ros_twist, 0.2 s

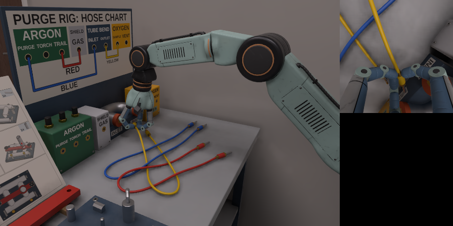R 633 -51 37, 16 -1 -99, 99 -2 16, 5, tips 0 -6 131, 12 12 131, -9 0 130. Base. Camera 142 628 419, 44 -82 -36, -88 -48 2

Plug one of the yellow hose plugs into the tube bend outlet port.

twist: {linear: {x: -0.129, y: -0.021, z: 0.143}, angular: {x: 0.09, y: 0.18, z: 0.24}}
gripper: {position: 0.001}
thumb: {thumb_x: 0.000, thumb_y: 0.000, thumb_z: 0.000}
index: {index_x: 0.000, index_y: 0.000, index_z: 0.000}
middle: {middle_x: 0.005, middle_y: 0.000, middle_z: -0.004}
cmd_vel: {linear: {x: 0.000, y: 0.000}, angular: {z: 0.00}}
